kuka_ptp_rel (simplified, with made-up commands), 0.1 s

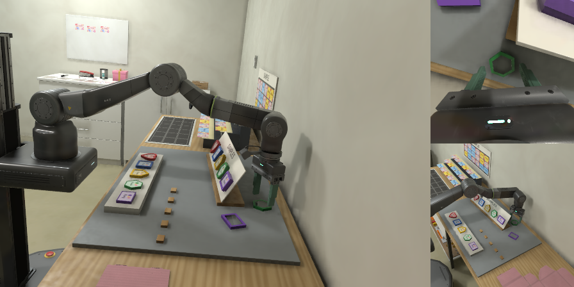R joints 11 77 19 0 83 -37, 796 -211 48, 0 0 -100, -44 90 0, 71. Torso joints 442. Base. Camera 597 -1148 487, 3 96 -29, 99 0 10

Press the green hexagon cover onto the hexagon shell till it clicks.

GRIP(71.8)
